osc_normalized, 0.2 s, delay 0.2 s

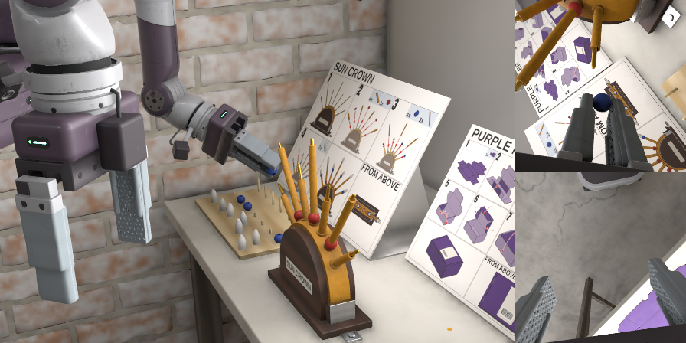R 333 -104 1074, 0 0 -100, 0 100 0, 94. L 226 527 924, 86 2 -50, -46 45 -76, 16. Base. Camera 653 -516 1317, -37 86 -34, 92 38 -5

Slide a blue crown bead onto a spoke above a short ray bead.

[0.000, 0.000, 0.000, 0.000, 0.000, 0.000, -1.00, 0.020, -0.027, -0.019, 0.000, 0.000, 0.000, 0.74, 0.000, 0.000, 0.000]
